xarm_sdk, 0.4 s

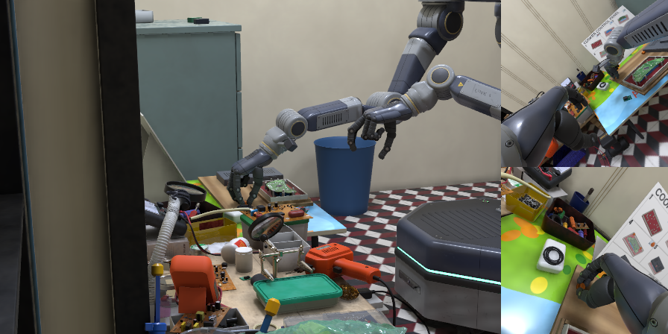R 694 -70 348, 10 0 -99, 99 0 10, 7, tips 15 35 124, 24 55 125, 6 58 125, -10 40 65, -21 39 59. L 430 132 508, 30 -7 -95, -93 20 -31, 57, tips 15 -10 124, 23 -83 125, 6 -83 125, -10 -41 66, -21 -39 59. Base. Camera 1130 1888 903, -22 -95 -23, -97 23 -2
right.set_servo_cartesian([693.6, -69.9, 348.1, 174.1, 0.2, 90.0])
right.set_gripper_position(59)
right.move_thumb(15.1, 34.7, 123.9)
right.move_index(23.6, 55.0, 124.9)
right.move_middle(6.0, 57.6, 124.9)
right.move_ring(-9.8, 40.0, 65.4)
right.move_little(-21.3, 39.3, 59.0)
left.set_servo_cartesian([430.1, 131.9, 507.8, -162.0, -0.3, -102.1])
left.set_gripper_position(508)
left.move_thumb(15.1, -10.3, 124.2)
left.move_index(23.5, -82.6, 125.1)
left.move_middle(6.4, -82.7, 124.9)
left.move_ring(-9.5, -40.5, 65.7)
left.move_little(-21.0, -39.2, 59.3)
base.move(0.0, 0.0, 0.0)

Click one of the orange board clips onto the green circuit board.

right.set_servo_cartesian([693.5, -70.5, 350.2, 174.0, 0.2, 90.0])
right.set_gripper_position(0)
right.move_thumb(16.9, 53.2, 117.2)
right.move_index(21.6, 47.0, 121.9)
right.move_middle(5.8, 49.5, 121.1)
right.move_ring(-9.7, 39.9, 60.1)
right.move_little(-21.0, 39.4, 54.9)
left.set_servo_cartesian([430.1, 131.6, 507.9, -162.0, -0.3, -102.1])
left.set_gripper_position(509)
left.move_thumb(15.0, -10.7, 124.1)
left.move_index(23.4, -82.1, 125.1)
left.move_middle(6.4, -83.1, 124.9)
left.move_ring(-9.5, -40.6, 65.4)
left.move_little(-20.8, -39.1, 59.3)
base.move(0.1, 0.2, 0.0)
